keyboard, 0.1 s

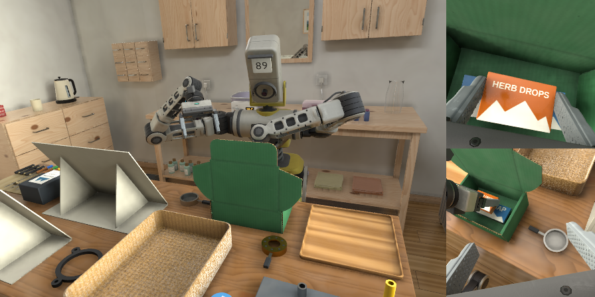R -98 312 1031, 17 71 -69, -97 0 -24, 110. L 62 484 847, -21 85 -48, -92 0 40, 84. Base. Camera 559, -2 35 94, 100 6 0

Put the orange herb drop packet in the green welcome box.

L> f7 x8
